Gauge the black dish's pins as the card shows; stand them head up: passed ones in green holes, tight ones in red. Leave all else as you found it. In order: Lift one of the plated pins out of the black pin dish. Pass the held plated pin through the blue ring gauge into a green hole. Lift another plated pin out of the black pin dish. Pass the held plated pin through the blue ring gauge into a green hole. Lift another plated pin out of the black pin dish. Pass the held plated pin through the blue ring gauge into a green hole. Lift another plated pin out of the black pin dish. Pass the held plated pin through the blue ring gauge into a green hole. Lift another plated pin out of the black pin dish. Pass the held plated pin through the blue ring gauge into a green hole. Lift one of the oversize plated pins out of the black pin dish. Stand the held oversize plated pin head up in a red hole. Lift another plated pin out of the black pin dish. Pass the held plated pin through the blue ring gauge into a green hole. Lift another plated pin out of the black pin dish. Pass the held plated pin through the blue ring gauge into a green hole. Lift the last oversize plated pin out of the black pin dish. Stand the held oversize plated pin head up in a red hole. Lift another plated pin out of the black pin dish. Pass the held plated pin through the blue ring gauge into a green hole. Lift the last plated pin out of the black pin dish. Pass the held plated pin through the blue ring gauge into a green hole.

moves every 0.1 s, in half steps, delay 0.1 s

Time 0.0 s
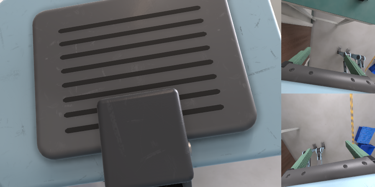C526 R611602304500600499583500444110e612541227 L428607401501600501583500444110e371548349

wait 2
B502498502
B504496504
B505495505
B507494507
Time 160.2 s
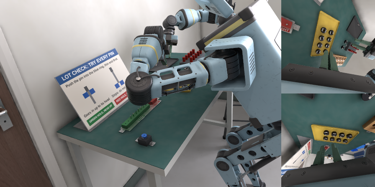C526 R520611593478581445597524496023e606569645 L514601538517584552525445580003e486587442

R466524616547456516505 L463514386480500504500
R465524619549454514500 L461516386480498504500
R467526620549452509504 L461516386480498504500
R465526621548452505500 L461514386481498506500
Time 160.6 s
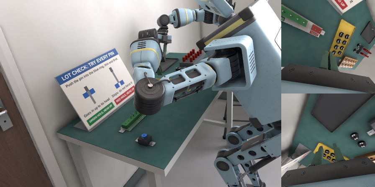C526 R513616618481593469588530537032e600568643 L505605514513591540525458587003e495585421

R467524618545452502504 L462514388481498506500
R467524618546450500500e453498471 L462514388480498504500
R470540602541456497500 L461514386480498504500
R475564578532468496500 L461512386480498504500
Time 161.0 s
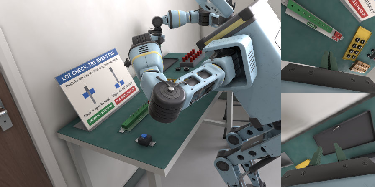C526 R506622644486599495566513574040e591569638 L497608490509596528526471592003e508583404

R484580549520480498500 L461512386481496506500
R492572521 L461514386481496506500
R497548505503498501503 L462512388481498506500e558488464
R498520501 L462512388481498506500e548496474
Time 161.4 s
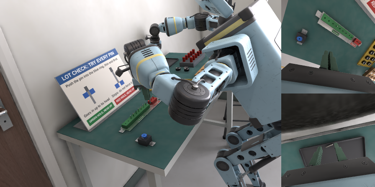C526 R503636655487599508553500585040e585576635 L488611465505599514524485596003e523579393

L464524396483498506500e549492476
R499500498 L469544411485498505500
L479556442
L489554474496500501500
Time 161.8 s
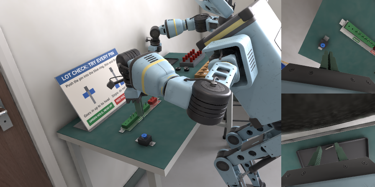C526 R503638655487599509553500585043e585577635 L481616443501600502523498597003e533577387

L498538494
L501518502
hold
hold
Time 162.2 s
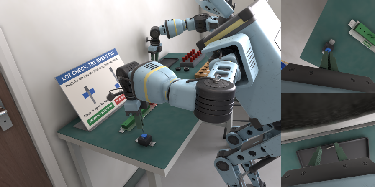C526 R503639655487599509553500585043e585577635 L479625439500600500523500597003e536576387

hold
R510504497495502491500 L500510500
R519510494489502485500 L500520500
R515512493492502488500 L500524500
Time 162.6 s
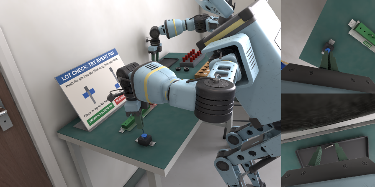C526 R504639655491599506554500584043e585577635 L480626439500600500523500597003e536576387

R505512496 L500520500
R500512500 L500512500
R501514502
R500514500
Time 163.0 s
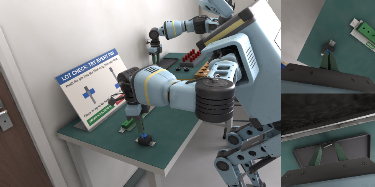C526 R506642654495600504555500584043e583579634 L479630439500600500523500597003e536575387

R500512500
R500508500
hold
hold
R500500500 L500502500
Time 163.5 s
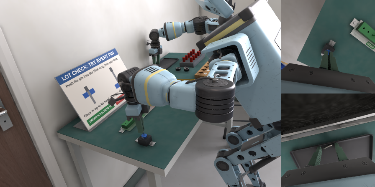C526 R506644654494600504555500584043e583580634 L480630439500600500523500597003e536575386

R500500500500500500485
L500502500
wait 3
R500500500500500500496
hold
hold
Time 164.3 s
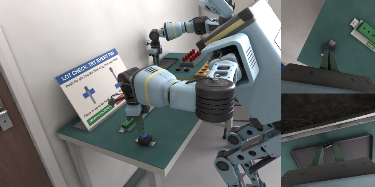C526 R506644654494600504555500584031e583580634 L480630439500600500523500597003e536575386

R514498491e519486513 L500514500
R528498483 L501526502
R531498479 L501526502
R526502483 L500516500
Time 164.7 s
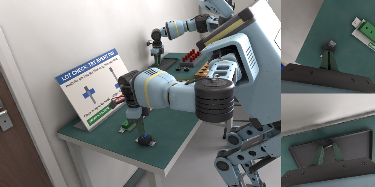C526 R509643652494600504555500584030e587578637 L480633440500600500523500597003e536575387

R514502491
R503500497500500500512
R499500498
hold
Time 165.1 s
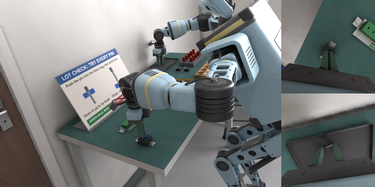C526 R512644650494600504555500584039e591577639 L480634439500600500523500597003e536575387

hold
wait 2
R499498498500496500497
R499484498499480498500
R499470496501458497494
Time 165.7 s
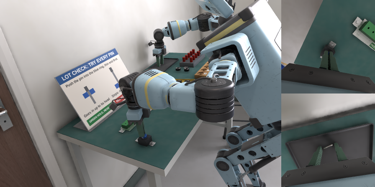C526 R512643650494600504554500584039e591577639 L480634439500600500523500597003e536575387

R496474493503432495500
R495488491504410492494e489494491
R495496491502400493500e487498492
R495494491503398495493e490502495
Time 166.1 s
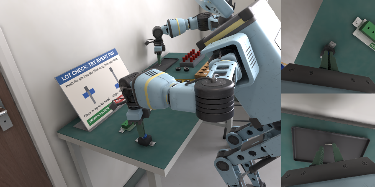C526 R511639649496600503509498600027e590576638 L480634439500600500523500597003e536575387

R497498490503398495500e492504494 Le500506500
R494496489500398494495e489502491
R495496491500400494500e489502491
R495496491501404496497e494502494
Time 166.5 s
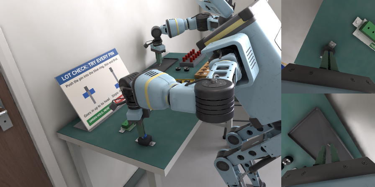C526 R510638647498600501438498579015e587576637 L480634439500600500523500597003e536576386

R498502494499426498500e495504497
R498508494499450498500
R497506497499474498500
hold
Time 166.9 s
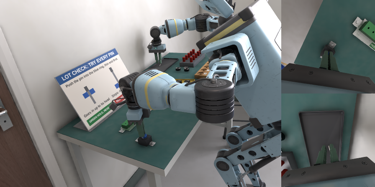C526 R510638645500600500406500534012e586577636 L480634439500600500523500597003e536576386

R500502500
hold
hold
hold
R504506513501504502500 L500490500
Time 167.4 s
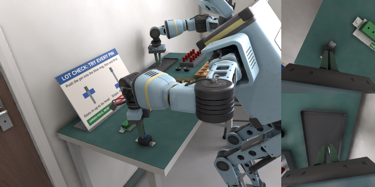C526 R510639645500600500405500530012e585577636 L480634439500600500523500597003e536576386

R507514523501508502500 L500476500
R506520519 L500464500
R502520508 L500460500
R500516500 L498456501
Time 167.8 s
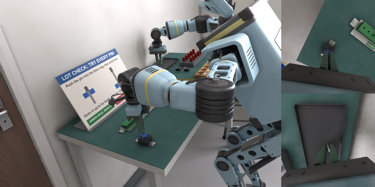C526 R511642648500600500406500534012e587579637 L480629439500600500523500597003e536576386

R500512500 L497458505500498500500
R500508500 L486472528498496501500
L471488554498492501500
L460496576500490500500
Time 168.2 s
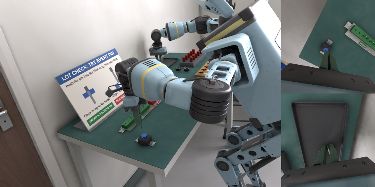C526 R511644648499600500406499534012e587580637 L478621443500600500521500598003e533576388

L452498587500488500500
L450498592501486502500
L452500591501486502500
L457510581501488502500
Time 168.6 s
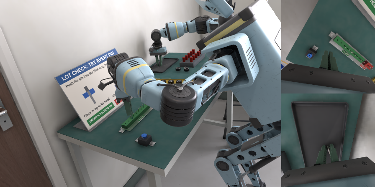C526 R511644648500600500406500534013e587580637 L468621462500600500512500599003e514583399

L465522566500490500500e448518555
L479532538500494500500
L492534513
L500524500
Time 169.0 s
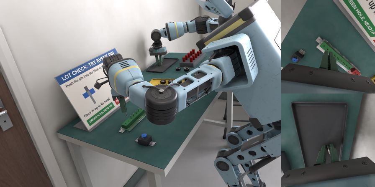C526 R511644648500600500406500534013e587580637 L461626474500600500505500600003e502587410

hold
L500500500
hold
L500502500
R498502501 L500512500
R498500501500500500488 L500522500
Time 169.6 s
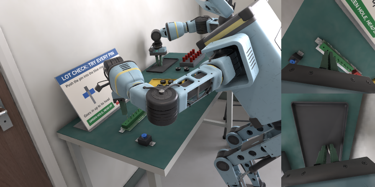C526 R511644648500600500406500534013e587580637 L462628474500600500506500600003e503588410

L500524500
L500518500
L500510500
hold
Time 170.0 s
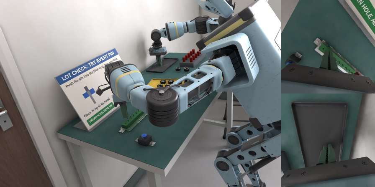C526 R511644648500600500406500534003e586580636 L462633474500600500506500600003e503589409

hold
hold
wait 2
R502480499 L498508501
R502458499 L498516501
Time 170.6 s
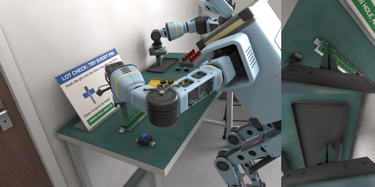C526 R511644648500600500406500533003e586580636 L462633474500600500506500600003e503589409

R500438500 L500514500
R500430500e501462496
R500436500e498462494
R502450499
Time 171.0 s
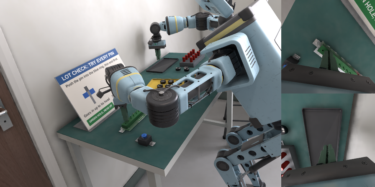C526 R511630649499600500406499534003e587575636 L462635474500600500506500600003e503589409

R499474498
hold
R500500500
hold
L500500500500500500510
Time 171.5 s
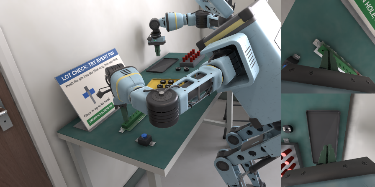C526 R511625648500600500406500534003e587571636 L462635474500600500506500600003e503590409

L500500500500500500509
hold
hold
hold
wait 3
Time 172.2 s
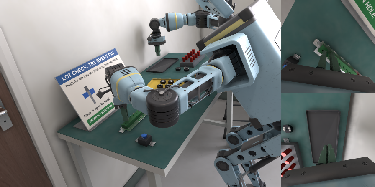C526 R511625648500600500406500534003e587571636 L462635474500600500506500600012e503590409

R501500496500504500500 L500496500
R503494478494524502500 L500478500
R507488458486548502500 L501456502
R513484443480568502500 L508434510502500499500
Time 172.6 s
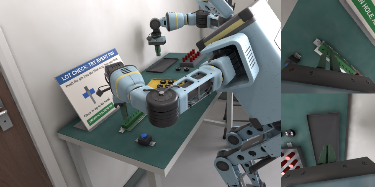C526 R511624645499600497411500545003e588571636 L461632474500600500506500600012e503589409

R518484431475580500500e533494519 L518424524506502498500
R518482425472586497500e531488517 L539434555511506496500
R516482426470586493500e530492515 L558454580519508494500
R515484424468586487500e530498514 L566466594523508493500e478498530
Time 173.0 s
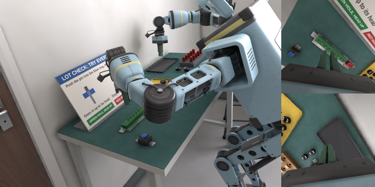C526 R515621630493598482451513586003e594569640 L468618482502600507508493599012e501587412

R515478424468586485500e527494512 L567468596523508495500e479492532
R518480425467584481500e527494512 L569468595523510495500
R518482425465582478500e525496511 L569470595523510495500
R516482426464582474500e524492509 L567470596523508495500
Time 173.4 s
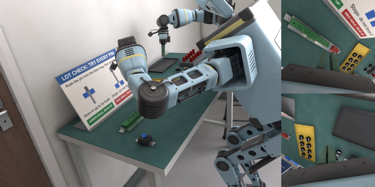C526 R518617614488593465513537592003e600568643 L482611503507597523514476596012e496587419

R516478426463580470500e521492508 L567468596523508495500
R516480427462576466500e519494506 L568468594523508495500
R516478426461574464500e521490506 L569468595525508494500
R516480427462574460500e516488503 L567468596526508496500
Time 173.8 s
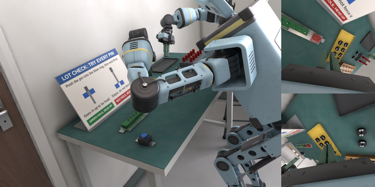C526 R521612598483584449568548556003e604566645 L497604523512591539519460590012e490588431

R516478427461570458500e516488503 L566466594525508498500
R518480425458568455500e513488502 L567466596524508496500
R516478426457564453500 L564472595524508496500
R513488422459558452500 L559492592522506497500
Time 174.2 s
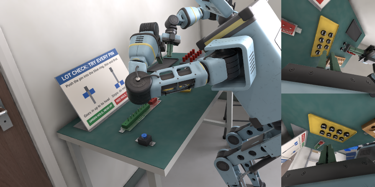C526 R525607582479573435596528500003e608563645 L512597544518583553523444580012e485588447

R506500422465550457500e489508497 L551512586516504499500
R498514435479530473500e480514496 L534528565510502499500
R493524458 L517532539
R493518477 L505522515
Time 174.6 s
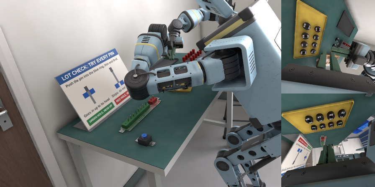C526 R526608567476564427595500469003e606564645 L521600560520577561524436573012e483591462

R498506492500500500500
L500500500
hold
L499502503
